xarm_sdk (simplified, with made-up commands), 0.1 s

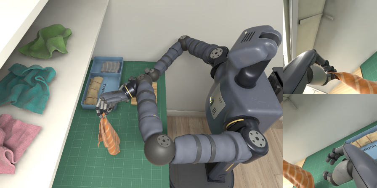R 557 -122 961, 31 89 -34, 94 -33 0, 24, tips 15 28 124, 23 66 125, 6 66 125, -10 41 65, -21 39 60. L 614 93 1128, 39 56 -74, -87 -6 -50, 0, tips 14 -39 125, 24 -47 125, 7 -49 125, -10 -43 56, -22 -42 51. Base. Camera 425 547 1840, 3 -63 -78, -100 -5 0
right.set_servo_cartesian([557.4, -121.9, 960.5, -179.9, -70.2, 70.5])
right.set_gripper_position(210)
right.move_thumb(15.2, 27.7, 124.1)
right.move_index(23.5, 66.3, 125.0)
right.move_middle(6.1, 66.5, 125.0)
right.move_ring(-9.8, 40.8, 65.4)
right.move_little(-21.5, 39.2, 60.0)
left.set_servo_cartesian([613.6, 93.0, 1128.3, -146.0, 27.2, -68.9])
left.set_gripper_position(0)
left.move_thumb(13.8, -39.1, 125.3)
left.move_index(24.1, -47.0, 124.6)
left.move_middle(7.2, -49.0, 125.1)
left.move_ring(-10.0, -42.7, 56.0)
left.move_little(-21.8, -41.7, 51.1)
base.move(0.0, 0.0, 0.0)

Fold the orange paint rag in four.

right.set_servo_cartesian([557.2, -122.2, 960.2, -179.8, -70.2, 72.8])
right.set_gripper_position(212)
right.move_thumb(15.4, 28.0, 124.2)
right.move_index(23.4, 66.4, 125.0)
right.move_middle(6.1, 65.7, 124.9)
right.move_ring(-9.8, 40.8, 65.6)
right.move_little(-20.9, 39.6, 59.6)
left.set_servo_cartesian([604.2, 91.7, 1128.9, -148.8, 26.0, -76.6])
left.move_thumb(16.7, -56.9, 119.0)
left.move_index(21.6, -40.9, 121.6)
left.move_middle(5.9, -43.1, 122.0)
left.move_ring(-10.2, -43.0, 55.9)
left.move_little(-21.4, -41.7, 51.0)
